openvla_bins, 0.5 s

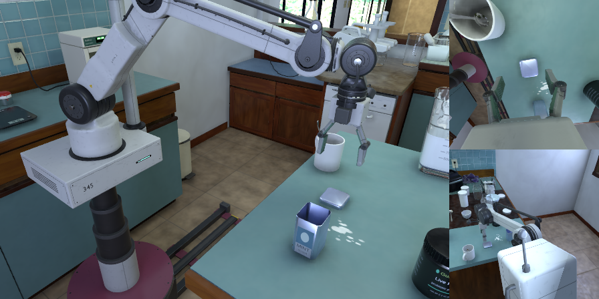R 295 15 839, 0 88 48, 79 29 -54, 88. Camera 1516, 0 -88 -48

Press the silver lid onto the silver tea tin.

127 159 131 128 128 129 179
